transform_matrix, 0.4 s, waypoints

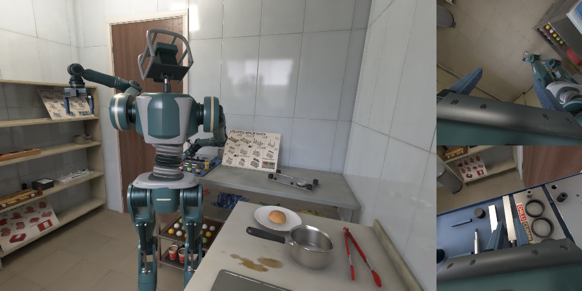R 627 -23 33, 33 62 -71, 89 -46 0, 22. L 154 472 425, 0 0 -100, 0 -100 0, 110. Base. Camera -1039 -165 519, 97 -8 -22, -8 -100 3
right matrix: 0.327 0.885 0.331 0.627 0.629 -0.465 0.623 -0.023 0.705 0.004 -0.709 0.033; gripper: 0.022
left matrix: 1.000 0.000 0.000 0.154 0.000 -1.000 0.000 0.472 0.000 0.000 -1.000 0.425; gripper: 0.110
base: 0.000 0.000 0.000

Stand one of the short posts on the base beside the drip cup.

right matrix: 0.331 0.884 0.330 0.628 0.626 -0.467 0.625 -0.022 0.706 -0.001 -0.708 0.021
left matrix: 1.000 0.000 0.001 0.154 0.000 -1.000 0.000 0.472 0.001 0.000 -1.000 0.424
